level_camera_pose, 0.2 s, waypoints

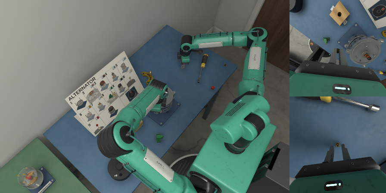R 224 1270 972, 0 100 0, 5 0 -100, 26. L 38 1107 557, 0 100 -1, 15 1 99, 9. Camera 1306, -2 87 50, 100 2 0
R556817493500600500505500400026 L509777389500600499515501599009

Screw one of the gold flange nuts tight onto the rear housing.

L513778397501600499486501599000
